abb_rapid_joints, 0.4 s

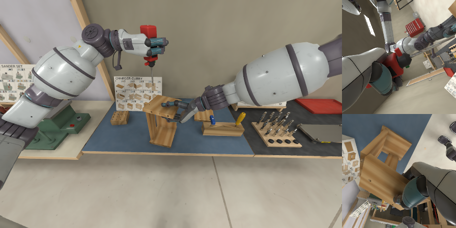R joints 144 24 -139 112 -150 -20 74, 630 153 1089, 5 100 5, -16 6 -99, 11, tips 23 42 153, 32 73 154, 7 73 155. L joints 79 57 -32 108 -37 50 46, 700 153 1351, 70 -71 -2, 70 70 -11, 0, tips 13 -57 141, 27 -38 131, 8 -44 97. Torso joints 473. Base. Head 13 41. Camera 203 19 1442, 73 17 -66, 23 -97 0
T_ROB_R: MoveAbsJ [143.6,23.7,-138.7,111.9,-149.7,-20.2,73.5], vmax, fine, tool0;
T_ROB_R: g_MoveTo 11.1;
T_ROB_R: Set_thumb [23.3,41.7,152.8];
T_ROB_R: Set_index [32.1,73.5,154.4];
T_ROB_R: Set_middle [6.8,73.0,154.6];
T_ROB_L: MoveAbsJ [78.6,56.7,-31.6,107.9,-36.9,50.0,45.6], vmax, fine, tool0;
T_ROB_L: g_MoveTo 0.0;
T_ROB_L: Set_thumb [13.3,-56.5,140.6];
T_ROB_L: Set_index [27.4,-38.1,130.9];
T_ROB_L: Set_middle [8.1,-44.0,97.4];
Set_torso [472.9];
Set_base [0.0,0.0,0.0];
Set_head [13.1,41.1];

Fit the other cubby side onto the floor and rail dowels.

T_ROB_R: MoveAbsJ [141.5,19.5,-138.8,106.2,-150.0,-17.3,65.2], vmax, fine, tool0;
T_ROB_R: g_MoveTo 0.0;
T_ROB_R: Set_thumb [26.2,78.8,135.8];
T_ROB_R: Set_index [29.4,48.6,142.5];
T_ROB_R: Set_middle [6.9,57.9,147.5];
T_ROB_L: MoveAbsJ [79.2,56.8,-32.0,108.0,-37.2,50.1,46.3], vmax, fine, tool0;
T_ROB_L: Set_thumb [17.4,-74.9,132.8];
T_ROB_L: Set_index [26.8,-34.6,127.8];
T_ROB_L: Set_middle [8.5,-38.5,92.6];
Set_head [13.0,41.1];
